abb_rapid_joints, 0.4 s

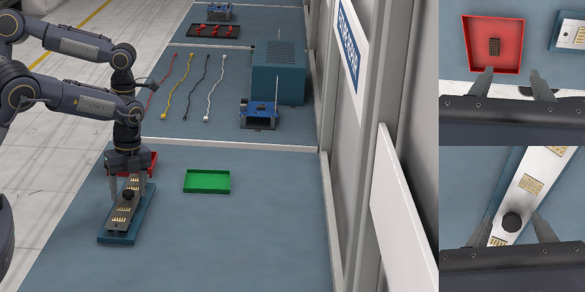R joints -31 39 -5 83 -16 68 104, 484 -28 61, 0 0 -100, 94 33 0, 65. L joints -13 21 -7 85 -18 77 -2, 478 229 127, 0 0 -100, -21 -98 0, 60. Torso joints 417. Camera 470 -1727 886, 13 92 -38, 99 -13 3
T_ROB_R: MoveAbsJ [-31.0,38.9,-5.3,83.3,-15.8,67.9,104.5], vmax, fine, tool0;
T_ROB_R: g_MoveTo 64.6;
T_ROB_L: MoveAbsJ [-12.9,21.0,-7.4,85.3,-17.7,76.7,-1.8], vmax, fine, tool0;
T_ROB_L: g_MoveTo 59.8;
Set_torso [416.6];

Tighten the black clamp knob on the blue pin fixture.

T_ROB_R: MoveAbsJ [-32.7,36.1,-5.1,77.5,-15.1,76.7,103.7], vmax, fine, tool0;
T_ROB_R: g_MoveTo 99.6;
